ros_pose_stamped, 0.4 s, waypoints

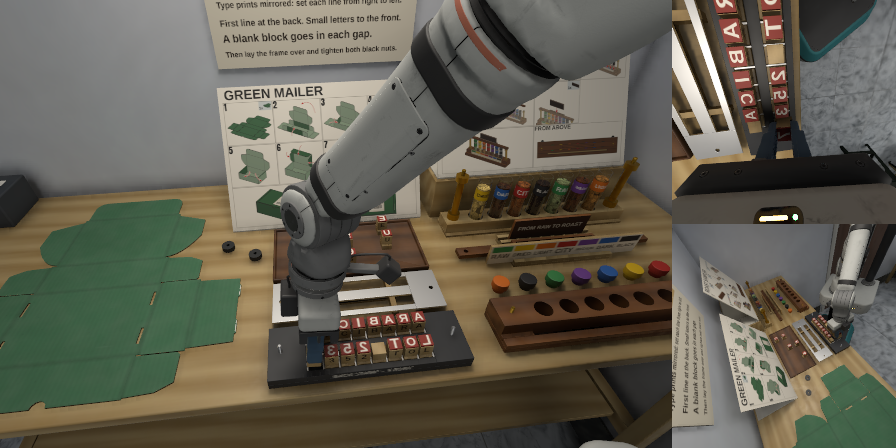R 471 104 61, -4 14 -99, -83 54 11, 18. Base. Camera 226 261 521, 60 -49 -63, -64 -77 -1
pose: {position: {x: 0.4705, y: 0.1043, z: 0.0610}, orientation: {x: -0.473, y: 0.878, z: 0.070, w: 0.013}}
gripper: {position: 0.0178}
base: {forward: 0.0000, left: 0.0000, turn_left: 0.000}

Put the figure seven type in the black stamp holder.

pose: {position: {x: 0.4706, y: 0.1039, z: 0.0590}, orientation: {x: -0.472, y: 0.878, z: 0.070, w: 0.013}}
gripper: {position: 0.0000}
base: {forward: -0.0002, left: 0.0000, turn_left: 0.000}
